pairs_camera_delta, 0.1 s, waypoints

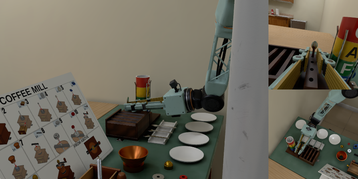R -12 69 1248, -91 12 40, 36 -24 90, 23. Base. Camera 454, -1 -97 -25

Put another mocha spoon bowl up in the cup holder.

position x=+23 y=-16 z=-12 rotation rx=+0.0 ry=+7.2 rz=-6.9 | base forward=+0 left=+0 turn_left=+0.0
